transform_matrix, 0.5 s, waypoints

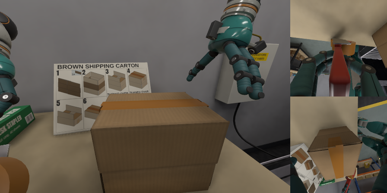R 461 -146 228, -13 30 -94, -99 -7 11, 126, tips 0 -102 125, 12 101 130, -12 103 128. L 373 305 188, -60 -23 -76, 35 -94 1, 16, tips 0 16 144, 12 -18 146, -12 -17 147. Base. Head 0 20. Camera 202 0 300, 94 0 -34, 0 -100 0
right matrix: 0.029 -0.991 -0.130 0.461 -0.951 -0.067 0.302 -0.146 -0.308 0.114 -0.944 0.228; gripper: 0.126; thumb: 0.000 -0.102 0.125; index: 0.012 0.101 0.130; middle: -0.012 0.103 0.128
left matrix: 0.716 0.348 -0.605 0.373 0.262 -0.937 -0.229 0.305 -0.647 0.005 -0.763 0.188; gripper: 0.016; thumb: 0.000 0.016 0.144; index: 0.012 -0.018 0.146; middle: -0.012 -0.017 0.147
base: 0.000 0.000 0.000
head: -0.001 0.350

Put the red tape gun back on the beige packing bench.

right matrix: -0.105 -0.968 -0.227 0.463 -0.797 -0.054 0.601 -0.183 -0.594 0.244 -0.767 0.211; thumb: 0.000 -0.102 0.126; index: 0.012 0.102 0.128
left matrix: 0.748 0.343 -0.568 0.434 0.269 -0.939 -0.213 0.327 -0.607 0.006 -0.795 0.119; gripper: 0.001; thumb: 0.000 -0.009 0.131; index: 0.012 0.000 0.140; middle: -0.012 0.002 0.139
